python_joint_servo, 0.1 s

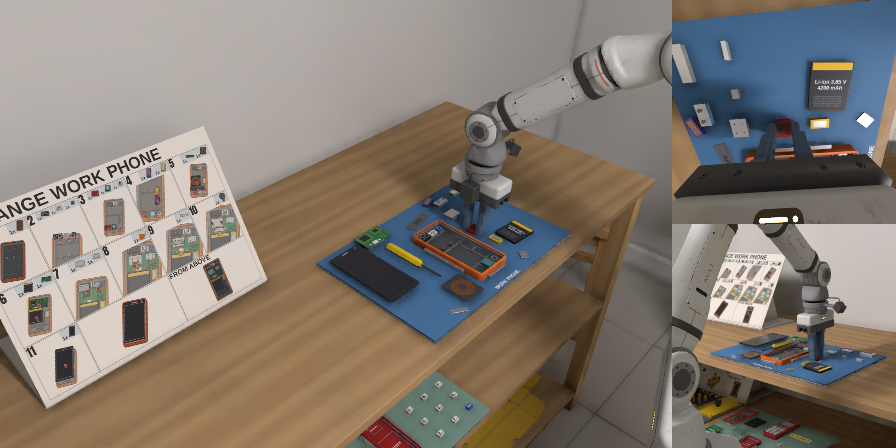R joints 13 26 104 0 49 94, 565 -121 24, 0 -1 -100, -95 30 -1, 21. Torso joints 347. Camera 306 948 775, 39 -72 -58, -88 -47 0
arm.servo_j([0.232, 0.462, 1.814, -0.009, 0.860, 1.648])
arm.gripper.move(0.021)
torso.move(0.347)

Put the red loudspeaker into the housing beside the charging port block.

arm.servo_j([0.232, 0.456, 1.811, -0.009, 0.868, 1.648])
arm.gripper.move(0.020)
